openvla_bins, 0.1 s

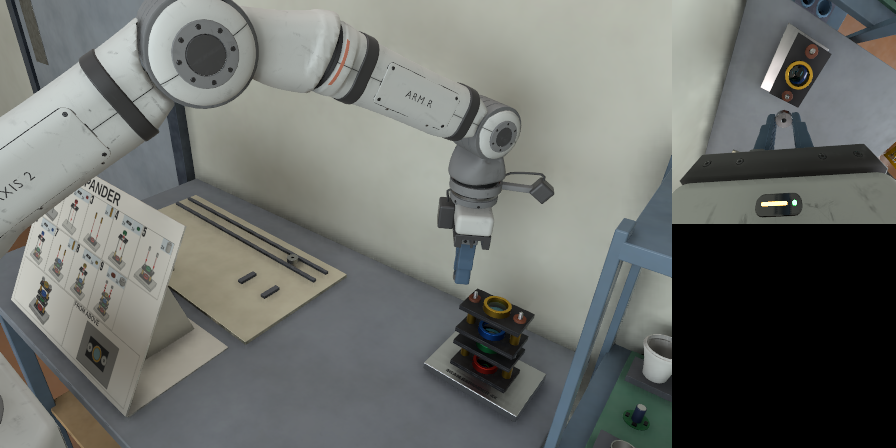R 190 69 761, 0 86 50, -16 50 -85, 22. Base. Camera 629, 0 -86 -51

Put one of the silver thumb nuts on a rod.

142 129 116 129 133 130 0 128 128 128
